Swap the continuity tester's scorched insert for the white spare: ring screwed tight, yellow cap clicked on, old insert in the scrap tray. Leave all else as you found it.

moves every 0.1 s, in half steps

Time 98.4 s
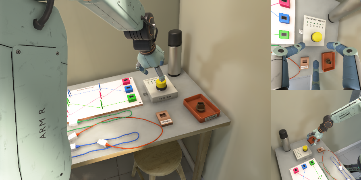C537 R511594402519588544597488481066t500460646i535521646m464521646e471494305

hold
R500500502500500500500
hold
hold
hold
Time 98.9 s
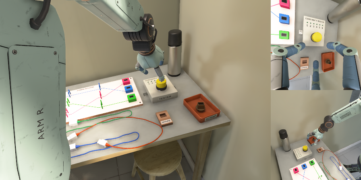C537 R511594402520587546597488481066t500460646i535521646m464521646e471494305

hold
hold
hold
hold
hold
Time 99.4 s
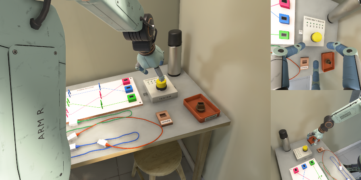C537 R511594402520587546597488481066t500460646i535521646m464521646e471494305

done
